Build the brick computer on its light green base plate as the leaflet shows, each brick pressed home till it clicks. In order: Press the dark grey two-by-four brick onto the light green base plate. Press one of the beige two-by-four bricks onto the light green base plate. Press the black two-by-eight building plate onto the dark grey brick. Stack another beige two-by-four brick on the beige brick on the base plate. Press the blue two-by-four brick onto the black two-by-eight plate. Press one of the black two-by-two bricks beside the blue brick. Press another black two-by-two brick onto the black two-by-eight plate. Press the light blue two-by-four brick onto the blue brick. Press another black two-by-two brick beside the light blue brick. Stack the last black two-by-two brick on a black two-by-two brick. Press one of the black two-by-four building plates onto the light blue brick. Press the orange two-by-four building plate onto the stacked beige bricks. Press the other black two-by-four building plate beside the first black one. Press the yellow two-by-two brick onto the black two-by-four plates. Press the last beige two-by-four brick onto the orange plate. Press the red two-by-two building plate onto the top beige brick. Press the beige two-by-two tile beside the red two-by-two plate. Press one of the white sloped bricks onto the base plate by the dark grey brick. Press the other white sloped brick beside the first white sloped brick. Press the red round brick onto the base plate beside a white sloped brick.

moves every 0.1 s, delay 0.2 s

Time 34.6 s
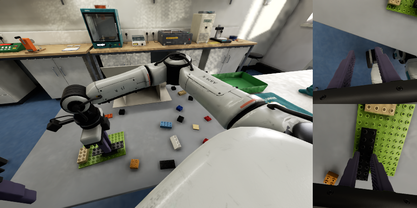C541 R448606301500600500469500595025e517531331 L418583253500600500578500563045e384507187 E461541

R500504501
R500507501
R500507501
R500506500
R500509500
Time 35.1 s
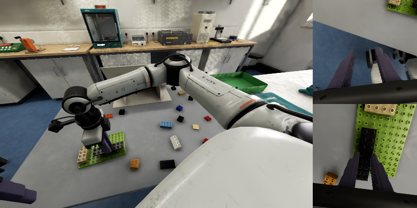C541 R448608301500600500469500595025e517532331 L418583253500600500578500563045e384507187 E461541

R500514500
R500518500
R501519500
R501519500
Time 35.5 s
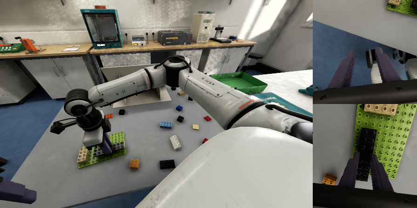C541 R448610302500600500469500595025e516533331 L418583253499600500578500563045e384507187 E461541

hold
hold
hold
R501510500
R501502500
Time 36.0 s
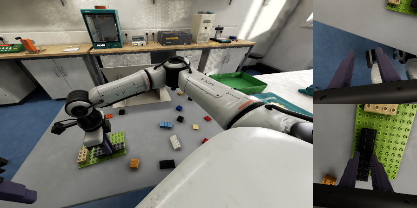C541 R447610302499600500469500595025e516533331 L418583253499600500578500563045e383507187 E461541

R501500500
hold
hold
hold
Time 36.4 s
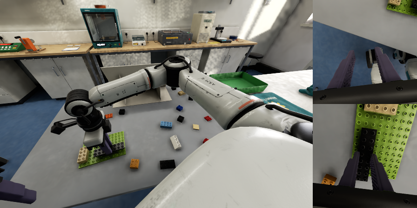C541 R448610302500600500469500595025e517533331 L418583253500600500578500563045e384507187 E461541

R500500500500500500520
hold
hold
hold
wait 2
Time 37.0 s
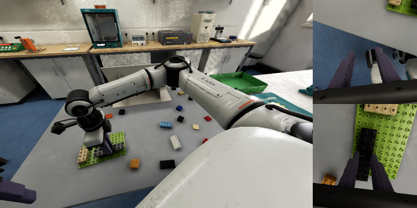C541 R448610302500600500469500595045e517533331 L418583253500600500578500563045e384507187 E461541

R500499500
R503492501500501500500
R509486503
R526485507500503500500
R543486510500506500500
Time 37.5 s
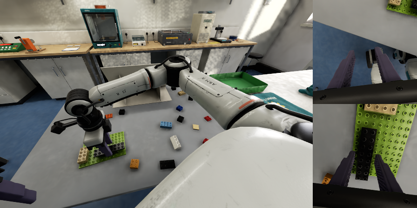C541 R449609302500600500469500595045e518532331 L418583253500600500578500563045e384507187 E461541

R553491513500508500500
R558497514500508499500
R559500515499508499500
R559500515499508499500e563497501
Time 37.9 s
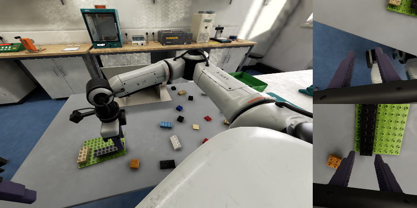C541 R469603307499600501479499598045e541529337 L418583253500600500578500563045e384507187 E461541

R559500515500508499500
R560501514500509499500
R560501515500509499500
R559500515500508499500
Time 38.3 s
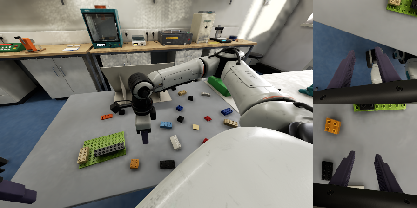C541 R491603313499600500489500599045e563529337 L418583253500600500578500563045e384507187 E461541

R559500515500508499500
R560500515500508499500
R560500515500508499500
R559500515500508499500
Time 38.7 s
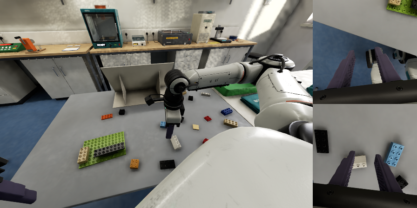C541 R521603320499600500504500600045e600533320 L418583253500600500578500563045e384507187 E461541

R559500515500508498500
R559500515500509498500e531510449
R559500515500509499500e526511449
R559501515500508500500e519509452
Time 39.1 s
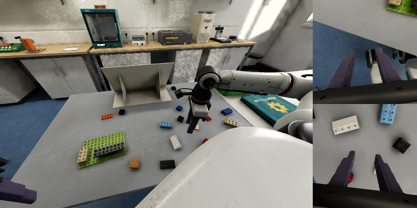C541 R547603327499600500517500599045e619537296 L418583253500600500578500563045e384507187 E461541

R560501515500508499500e514505458
R559500515500508499500e509503466
R559500515500508499500e506503472
R558500515500508499500e504502478
